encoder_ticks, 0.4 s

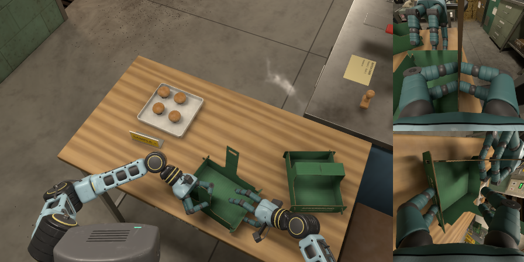R joints 40 62 -56 113 108 -47 -55, 438 -96 87, 12 81 -58, 8 57 82, 80, tips 18 -49 131, 19 48 131, -19 48 131, -19 -49 131. L joints 24 39 -41 108 104 -61 23, 385 -6 94, -13 -92 -37, -99 15 -1, 0, tips 19 6 107, 19 -5 107, -19 -5 107, -19 6 107. Torso joints 738. Base. Camera 40 -179 1159, 46 27 -85, 47 -88 -3
2500,2756,1410,3332,3277,1510,1418,80,18,-49,131,19,48,131,-19,48,131,-19,-49,131,2319,2488,1579,3282,3228,1350,2314,0,19,6,107,19,-5,107,-19,-5,107,-19,6,107,738,0,0,2048

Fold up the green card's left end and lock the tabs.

2520,2721,1398,3331,3239,1512,1464,80,18,-48,132,19,48,130,-19,48,130,-19,-47,131,2318,2484,1577,3275,3228,1349,2309,0,19,-4,98,19,9,93,-19,10,93,-19,-9,93,737,0,0,2048
